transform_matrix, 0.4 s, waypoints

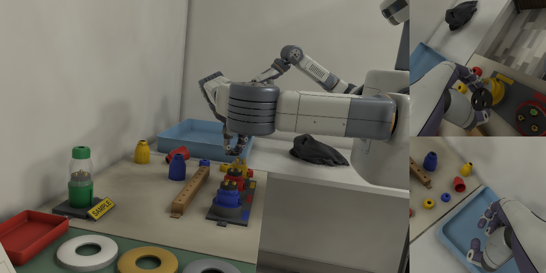R 417 -435 1034, 0 0 -100, 97 26 0, 10, tips 17 29 106, 18 65 108, 7 44 74, -10 40 66, -21 40 59. L 470 -103 909, -1 -1 -100, 49 87 -1, 38, tips 15 -21 124, 23 -74 125, 6 -74 125, -10 -43 56, -22 -42 51. Camera 374 938 1171, 17 -96 -21, -98 -20 9
right matrix: -0.260 0.965 0.005 0.417 0.966 0.260 0.001 -0.435 0.000 0.005 -1.000 1.034; gripper: 0.010; thumb: 0.017 0.029 0.106; index: 0.018 0.065 0.108; middle: 0.007 0.044 0.074; ring: -0.010 0.040 0.066; little: -0.021 0.040 0.059
left matrix: -0.869 0.494 -0.005 0.470 0.494 0.869 -0.009 -0.103 0.000 -0.010 -1.000 0.909; gripper: 0.038; thumb: 0.015 -0.021 0.124; index: 0.023 -0.074 0.125; middle: 0.006 -0.074 0.125; ring: -0.010 -0.043 0.056; little: -0.022 -0.042 0.051

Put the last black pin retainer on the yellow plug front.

right matrix: -0.260 0.965 0.005 0.417 0.966 0.260 0.002 -0.435 0.001 0.006 -1.000 1.034; thumb: 0.018 0.029 0.106; index: 0.018 0.065 0.107; middle: 0.007 0.044 0.073; little: -0.022 0.040 0.059
left matrix: -0.633 0.774 -0.003 0.450 0.774 0.633 -0.012 -0.143 -0.008 -0.010 -1.000 0.901; gripper: 0.023; thumb: 0.017 -0.041 0.120; index: 0.022 -0.062 0.123; middle: 0.006 -0.064 0.123
